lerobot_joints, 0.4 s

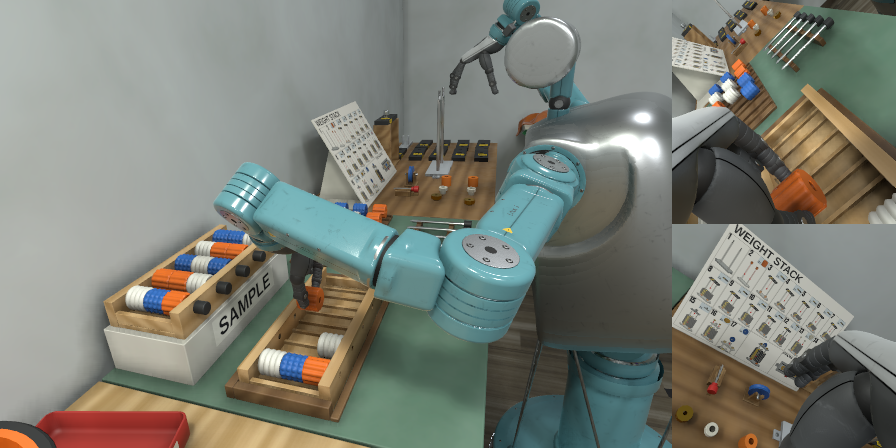R joints 138 60 -56 116 99 -116 57, 441 -281 317, 0 0 -100, 100 0 0, 96, tips 15 -12 123, 21 106 124, 4 106 125. L joints 131 99 -95 93 124 -96 -73, 402 498 91, 0 -1 -100, -30 96 -1, 17, tips 15 -25 124, 15 -69 125, 6 -45 63. Torso joints 106. Base. Camera -11 939 447, 58 -73 -37, -80 -60 -7
{"right_j1.pos": 138.5, "right_j2.pos": 60.1, "right_j3.pos": -56.2, "right_j4.pos": 116.4, "right_j5.pos": 98.5, "right_j6.pos": -115.6, "right_j7.pos": 57.0, "right_grip.pos": 100, "right_thumb_x.pos": 15.0, "right_thumb_y.pos": -12.0, "right_thumb_z.pos": 123.1, "right_index_x.pos": 21.2, "right_index_y.pos": 105.6, "right_index_z.pos": 124.2, "right_middle_x.pos": 4.0, "right_middle_y.pos": 106.3, "right_middle_z.pos": 125.3, "left_j1.pos": 130.9, "left_j2.pos": 99.4, "left_j3.pos": -95.3, "left_j4.pos": 92.6, "left_j5.pos": 124.5, "left_j6.pos": -96.3, "left_j7.pos": -72.5, "left_grip.pos": 18, "left_thumb_x.pos": 15.1, "left_thumb_y.pos": -24.5, "left_thumb_z.pos": 124.0, "left_index_x.pos": 14.9, "left_index_y.pos": -69.0, "left_index_z.pos": 125.2, "left_middle_x.pos": 6.2, "left_middle_y.pos": -44.5, "left_middle_z.pos": 63.1, "t1.pos": 106.3, "forward.pos": 0.0, "left.pos": 0.0, "turn_left.pos": 0.0}

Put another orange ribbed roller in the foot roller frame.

{"right_j1.pos": 138.8, "right_j2.pos": 60.5, "right_j3.pos": -56.9, "right_j4.pos": 116.6, "right_j5.pos": 98.7, "right_j6.pos": -115.1, "right_j7.pos": 57.0, "right_grip.pos": 100, "right_thumb_x.pos": 15.0, "right_thumb_y.pos": -12.0, "right_thumb_z.pos": 123.1, "right_index_x.pos": 21.2, "right_index_y.pos": 105.6, "right_index_z.pos": 124.3, "right_middle_x.pos": 4.0, "right_middle_y.pos": 106.3, "right_middle_z.pos": 125.3, "left_j1.pos": 129.9, "left_j2.pos": 101.3, "left_j3.pos": -94.4, "left_j4.pos": 86.1, "left_j5.pos": 123.0, "left_j6.pos": -101.2, "left_j7.pos": -79.5, "left_grip.pos": 2, "left_thumb_x.pos": 17.0, "left_thumb_y.pos": -44.3, "left_thumb_z.pos": 118.2, "left_index_x.pos": 17.9, "left_index_y.pos": -48.5, "left_index_z.pos": 119.2, "left_middle_x.pos": 6.2, "left_middle_y.pos": -44.5, "left_middle_z.pos": 63.0, "t1.pos": 106.9, "forward.pos": -0.1, "left.pos": 0.0, "turn_left.pos": 0.0}
